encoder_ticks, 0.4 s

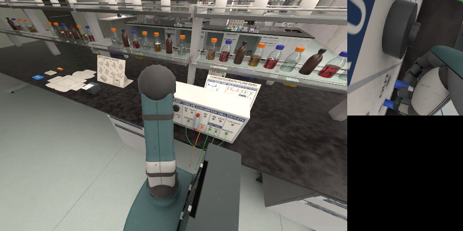R joints 64 19 125 13 140, 289 -454 933, 67 -50 -55, -61 7 -79, 1, tips 18 35 106, 19 57 107, 7 45 63. Torso joints 606. Base. Head -66 46. Camera -27 99 1559, 29 -64 -72, -91 -41 0
2780,2261,3470,2196,3637,1,18,35,106,19,57,107,7,45,63,606,0,0,2048,1299,2568

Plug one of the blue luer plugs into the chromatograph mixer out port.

2782,2267,3463,2198,3636,0,19,43,101,20,49,103,7,45,62,606,0,0,2048,1301,2568
